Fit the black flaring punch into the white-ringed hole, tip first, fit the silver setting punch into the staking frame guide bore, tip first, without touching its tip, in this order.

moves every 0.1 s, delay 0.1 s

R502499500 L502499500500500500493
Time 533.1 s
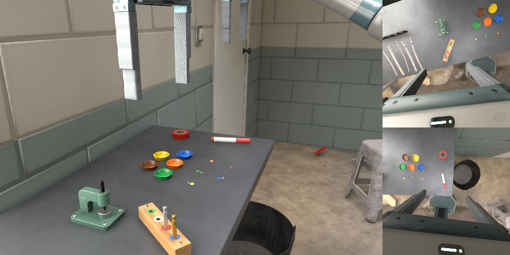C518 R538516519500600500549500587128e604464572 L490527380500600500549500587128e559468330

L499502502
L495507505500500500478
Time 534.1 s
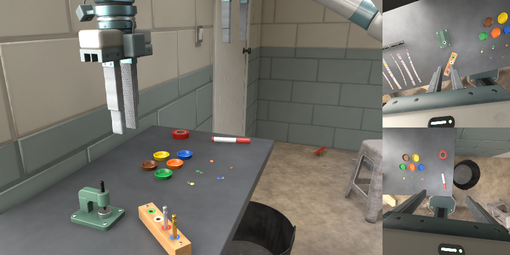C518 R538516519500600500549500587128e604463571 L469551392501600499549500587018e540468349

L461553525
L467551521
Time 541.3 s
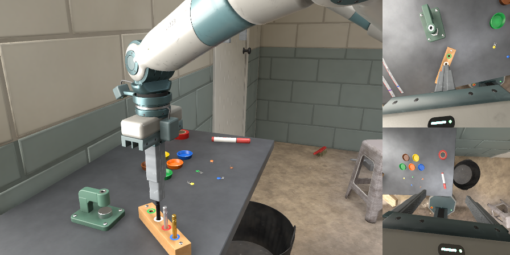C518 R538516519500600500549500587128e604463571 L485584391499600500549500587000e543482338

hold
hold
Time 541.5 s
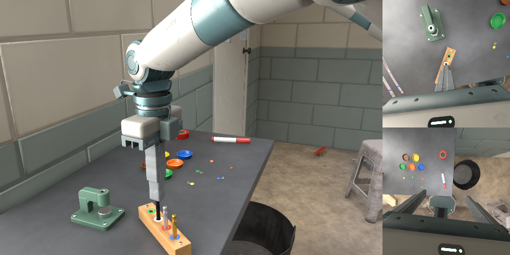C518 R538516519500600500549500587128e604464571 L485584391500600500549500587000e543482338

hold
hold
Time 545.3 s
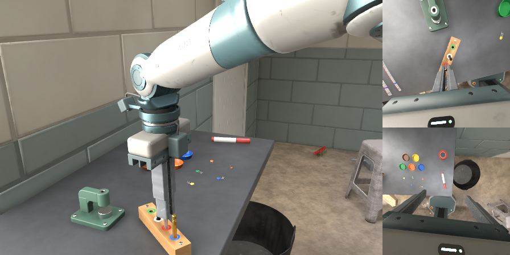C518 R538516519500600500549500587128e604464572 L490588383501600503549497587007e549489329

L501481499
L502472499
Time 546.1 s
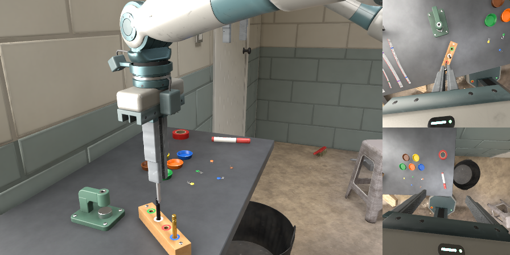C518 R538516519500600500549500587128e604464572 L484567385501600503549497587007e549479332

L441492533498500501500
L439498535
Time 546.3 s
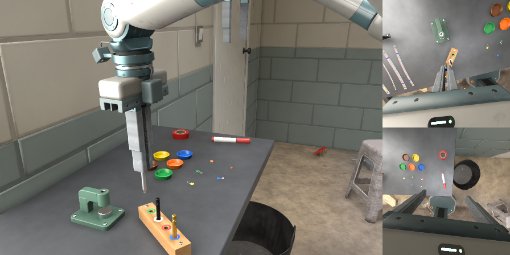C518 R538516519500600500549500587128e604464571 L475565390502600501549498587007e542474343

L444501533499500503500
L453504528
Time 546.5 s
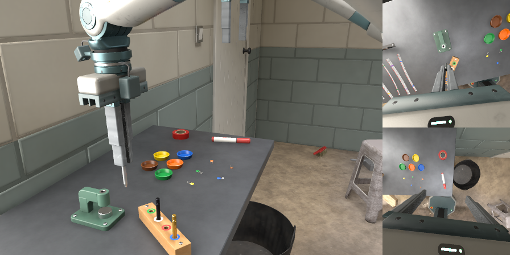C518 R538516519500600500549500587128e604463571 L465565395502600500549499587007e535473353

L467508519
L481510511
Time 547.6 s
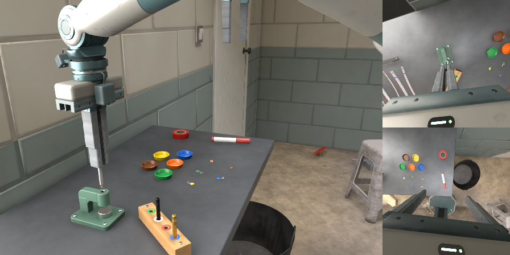C518 R538516519500600500549500587128e604463571 L455570400500600500549500587007e528476363

L502506500
L502506500
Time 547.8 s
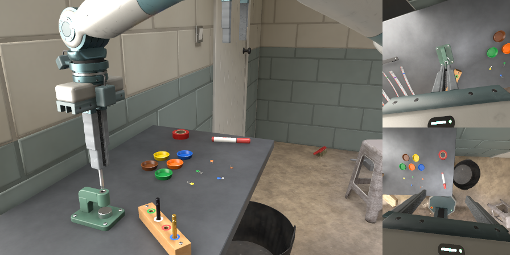C518 R538516519500600500549500587128e604463571 L456571400500600500549500587007e528476362

L501506501
L501506501
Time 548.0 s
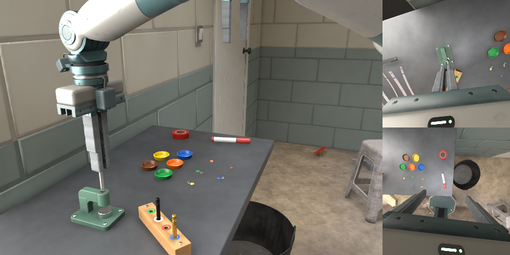C518 R538516519500600500549500587128e604463571 L456572400500600500549500587007e528477363

L501506501
L502506500
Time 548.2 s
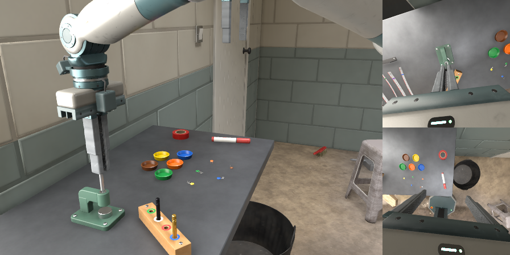C518 R538516519500600500549500587128e604463571 L455573400500600500549500587007e528477363

L502505500
L502506500
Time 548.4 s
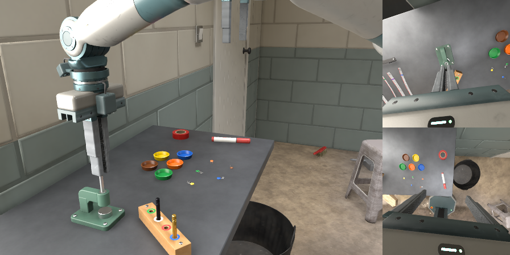C518 R538516519500600500549500587128e604463571 L455574401500600500549500587007e528478363

L502506500
L502506500
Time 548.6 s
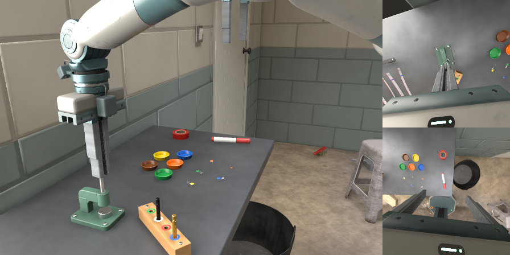C518 R538516519500600500549500587128e604463571 L455576401500600500549500587007e527478363

L502506500
L502506500
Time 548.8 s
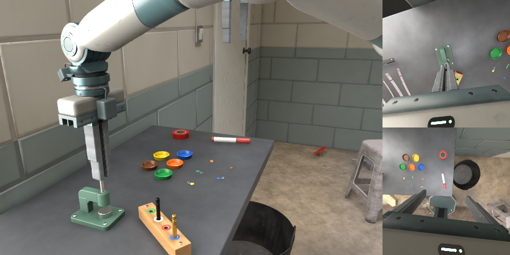C518 R538516519500600500549500587128e604463571 L455577401500600500549500587007e527479363

L502506500
L502506500
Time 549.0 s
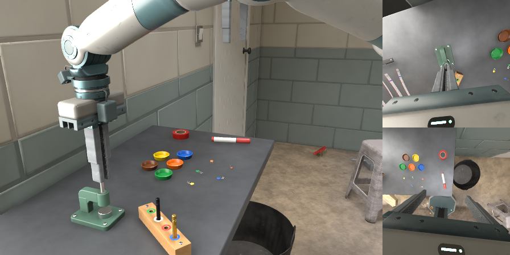C518 R538516519500600500549500587128e604463571 L455578401500600500549500587007e527480363

L502506500
L502506500
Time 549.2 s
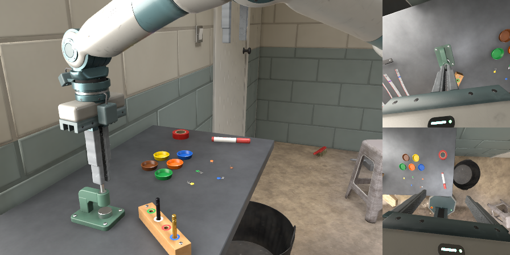C518 R538516519500600500549500587128e604463571 L455579401500600500549500587007e527480363

L502506500
L502506500
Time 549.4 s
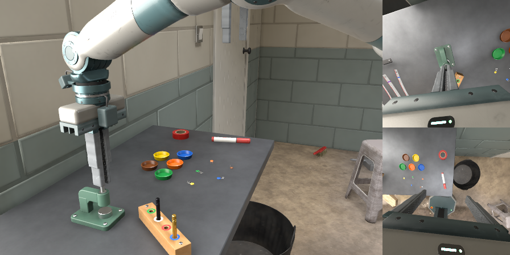C518 R538516519500600500549500587128e604463571 L455581401500600500549500587007e526481363

L502506500
L502505499
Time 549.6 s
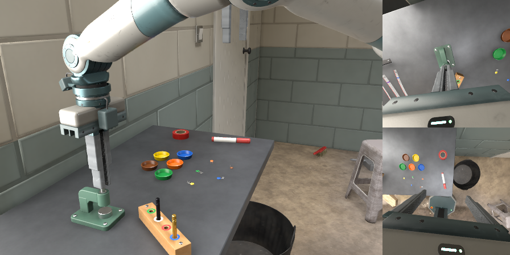C518 R538516519500600500549500587128e604463571 L455582401500600500549500587007e526481363

L502504499
L502502499
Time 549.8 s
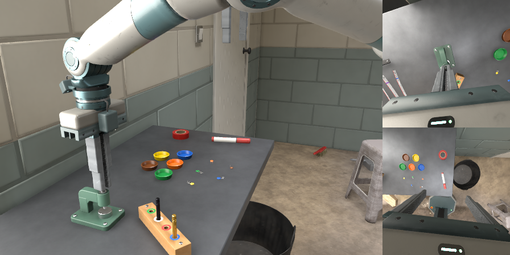C518 R538516519500600500549500587128e604463571 L455583401500600500549500587007e526482363

hold
hold
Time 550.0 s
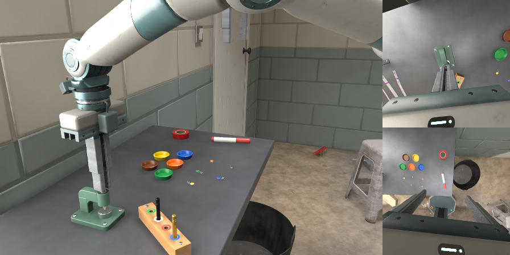C518 R538516519500600500549500587128e604463571 L455583401500600500549500587007e526482363

L502500500
hold
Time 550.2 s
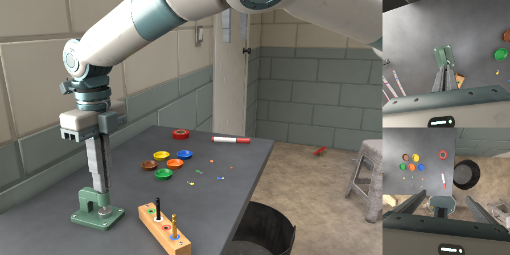C518 R538516519500600500549500587128e604463571 L455583401500600500549500587007e526482363

hold
L502498500
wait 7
L502498500500500500512
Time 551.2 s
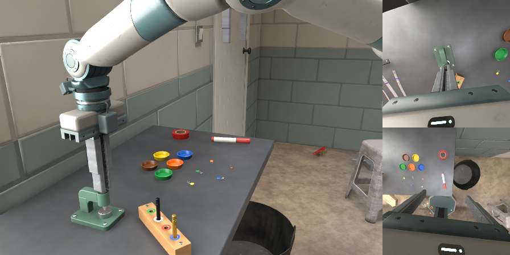C518 R538516519500600500549500587128e604463571 L455583401500600500549500587007e526482363

hold
hold
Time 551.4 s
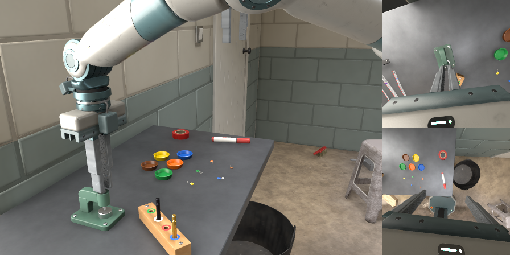C518 R538516519500600500549500587128e604463571 L456583400500600500549500587019e526482363

hold
L501498501
L501493500
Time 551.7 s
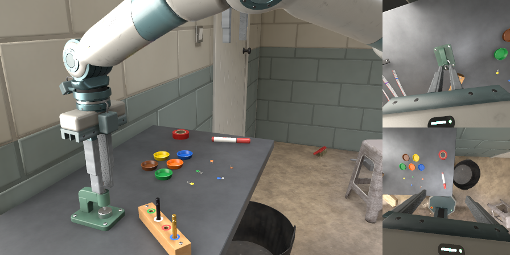C518 R538516519500600500549500587128e604463571 L456583400500600500549500587019e526482363

L502486500
L502473500
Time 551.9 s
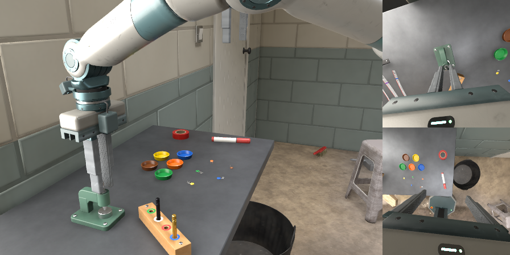C518 R538516519500600500549500587128e604463571 L455582400500600500549500587019e526481363

L502461500
L502450500
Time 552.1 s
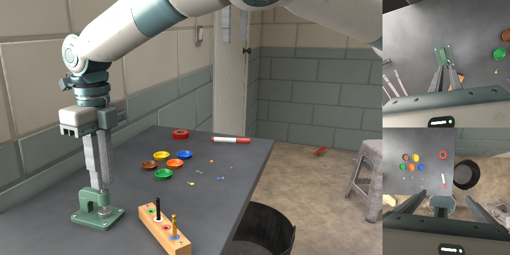C518 R538516519500600500549500587128e604463572 L455578400500600500549500587019e527479362

L502444500
L502447501
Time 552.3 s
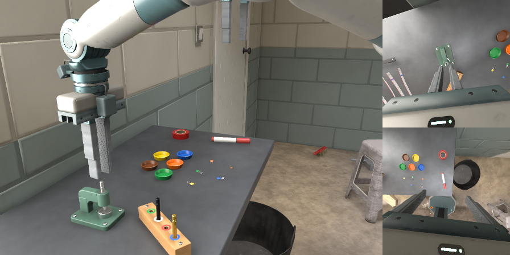C518 R538516519500600500549500587128e604463572 L456570400500600500549500587019e529476362

L502456501
L502469500
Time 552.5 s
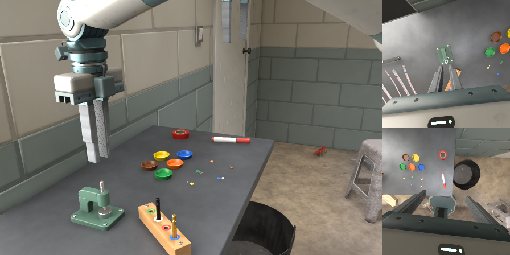C518 R538516519500600500549500587128e604463572 L456562400499600501549500587019e530472362

L502481500
hold
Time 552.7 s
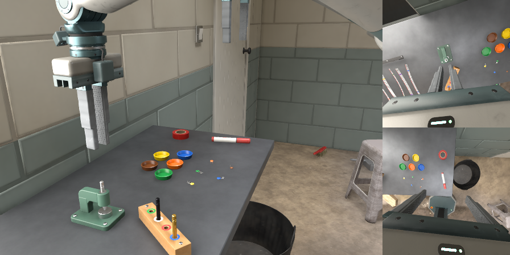C518 R538516519500600500549500587128e604463571 L456557400500600501549500587019e531471362

L502495500
hold
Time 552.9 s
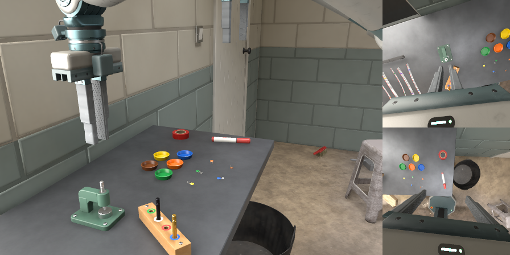C518 R538516519500600500549500587128e604463571 L456556400500600500549500587019e531471362

hold
hold
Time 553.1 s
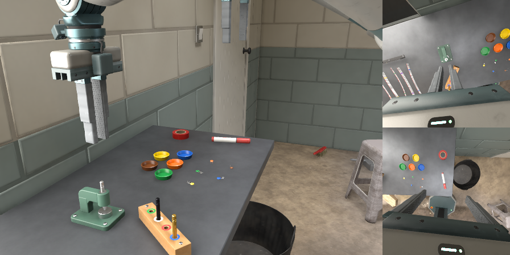C518 R538516519500600500549500587128e604463571 L456556400500600500549500587019e531471362

hold
hold
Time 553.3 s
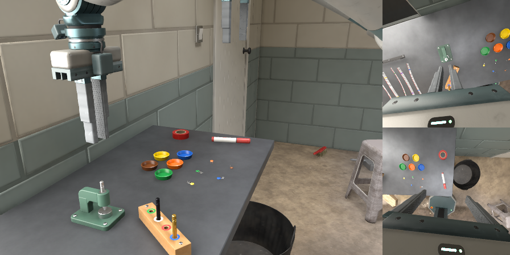C518 R538516519500600500549500587128e604463571 L456556400500600500549500587019e531471362

hold
hold
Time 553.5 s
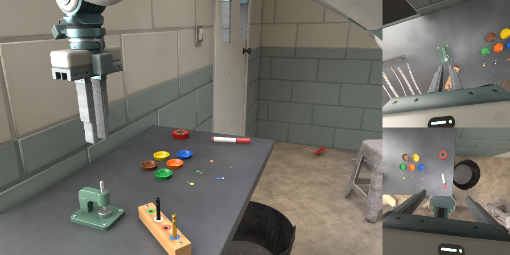C518 R538516519500600500549500587128e604463571 L456556400500600500549500587019e531471362

hold
hold
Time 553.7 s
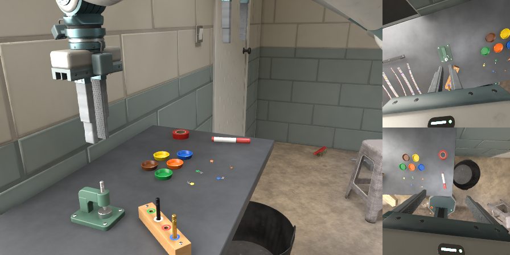C518 R538516519500600500549500587128e604463571 L456556400500600500549500587019e531471362

done
